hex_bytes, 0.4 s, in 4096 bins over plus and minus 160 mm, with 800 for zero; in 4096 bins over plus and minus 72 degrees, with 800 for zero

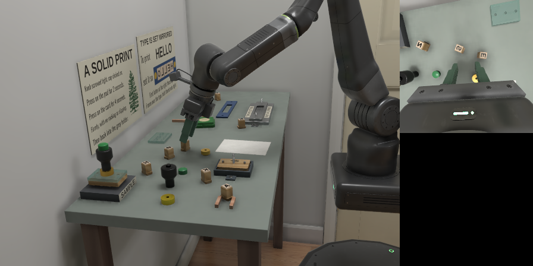R -56 374 1040, -35 93 12, 32 0 95, 41. Base. Camera 441, -2 33 94, 100 6 0

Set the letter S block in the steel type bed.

97376D8AE7468069CEA1A800800800
